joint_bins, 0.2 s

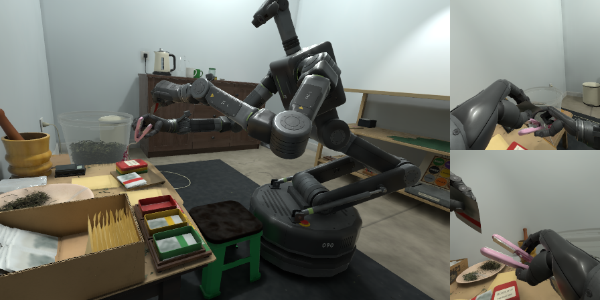R joints 63 6 -37 64 -40 8 109, 767 53 158, 41 83 -38, 78 -11 61, 36, tips 14 20 124, 24 71 125, 6 70 125, -10 41 61, -22 40 56. L joints 68 46 -42 111 38 -29 55, 680 108 284, 40 -66 -63, -82 5 -57, 2, tips 15 -37 123, 24 -53 125, 6 -56 125, -10 -42 59, -22 -40 54. Torso joints 22. Base. Camera 538 1031 379, -11 -95 -28, -99 9 8

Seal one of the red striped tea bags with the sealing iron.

128 128 128 128 128 128 128 56 128 128 128 128 128 128 128 128 128 128 128 128 128 128 128 109 108 144 126 90 121 139 0 128 128 128 128 128 128 128 128 128 128 128 128 128 128 128 128 128 128 128
